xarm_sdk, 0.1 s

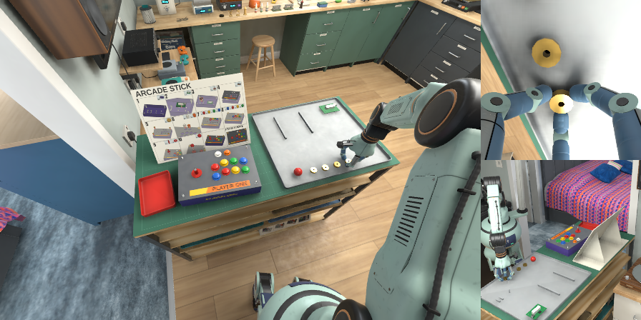R 539 -180 20, 0 0 -100, 94 -34 0, 24, tips 0 -20 146, 17 10 146, -18 11 146. Base. Camera 43 219 673, 56 7 -83, 13 -99 0
arm.set_servo_cartesian([538.5, -180.0, 20.0, 179.8, 0.1, 69.9])
arm.set_gripper_position(146)
arm.move_thumb(0.0, -19.5, 146.0)
arm.move_index(17.1, 9.7, 146.0)
arm.move_middle(-18.4, 10.7, 145.9)
base.move(0.0, 0.0, 0.0)

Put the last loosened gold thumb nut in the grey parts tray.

arm.set_gripper_position(187)
arm.move_thumb(0.0, -23.0, 146.1)
arm.move_index(20.7, 12.0, 146.0)
arm.move_middle(-20.2, 11.6, 145.9)
